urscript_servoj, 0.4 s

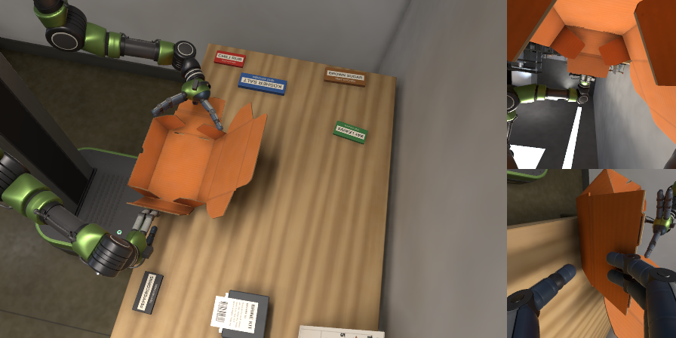R joints 22 2 92 15 -95 -110, 464 -224 106, 5 82 -57, -5 58 82, 36, tips 0 -27 145, 12 26 147, -12 26 146. L joints 16 -2 75 88 -65 163, 474 92 131, -1 -99 -14, 100 0 -7, 126, tips 0 102 127, 12 -102 129, -12 -102 129. Torso joints 719. Base. Camera 783 -508 1200, -6 42 -91, 98 21 2
servoj([0.3760, 0.0363, 1.5991, 0.2691, -1.6601, -1.9229]) # right
rq_move(182) # right
set_thumb([0.000, -0.027, 0.145]) # right
set_index([0.012, 0.026, 0.147]) # right
set_middle([-0.012, 0.026, 0.146]) # right
servoj([0.2780, -0.0432, 1.3156, 1.5407, -1.1295, 2.8415]) # left
rq_move(0) # left
set_thumb([0.000, 0.102, 0.127]) # left
set_index([0.012, -0.102, 0.129]) # left
set_middle([-0.012, -0.102, 0.129]) # left
set_torso([0.719])
set_base([0.000, 0.000, 0.0000])

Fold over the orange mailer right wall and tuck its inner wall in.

set_thumb([0.000, -0.028, 0.145]) # right
set_middle([-0.012, 0.027, 0.147]) # right
servoj([0.2975, 0.0106, 1.1446, 1.5789, -1.1647, 2.7136]) # left
set_thumb([0.000, 0.093, 0.134]) # left
set_index([0.012, -0.095, 0.135]) # left
set_middle([-0.012, -0.095, 0.135]) # left
